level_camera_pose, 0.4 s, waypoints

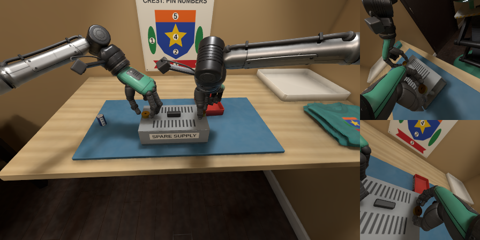R 71 292 390, 1 100 0, 28 -1 96, 32, tips 15 23 124, 24 70 125, 7 70 125, -10 40 66, -22 40 59. L -109 292 381, 1 100 0, -97 1 25, 32, tips 15 -24 124, 24 -70 125, 6 -70 125, -10 -40 66, -21 -39 60. Base. Head -3 33. Camera 394, 0 65 76, 100 -1 0
R518573347501600500528499596032t500500500i500500500m500500500r500500500l500500500 L473573345501600500403501525032t500500500i500500500m500500500r500500500l500500500 B500500500 E500500

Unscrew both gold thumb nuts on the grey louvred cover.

R518573347502600500582498557021t500506500i500493500m500494501l501500501 L473573346501600500440500580022t500495500i500505500m500507500
